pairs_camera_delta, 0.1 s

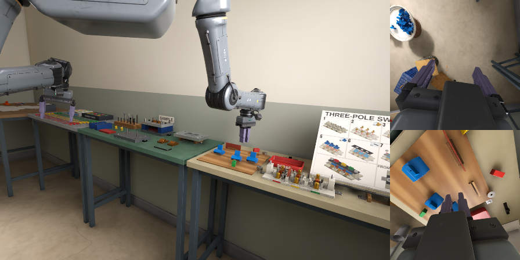R 252 50 1037, -5 98 20, 83 -8 55, 18. L -598 -57 879, -26 92 29, 89 11 44, 94. Base. Camera 334, 5 -98 -21

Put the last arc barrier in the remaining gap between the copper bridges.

R: position x=-21 y=-9 z=+47 rotation rx=+0.7 ry=-11.8 rz=-2.0 | base forward=+0 left=+0 turn_left=+0.0
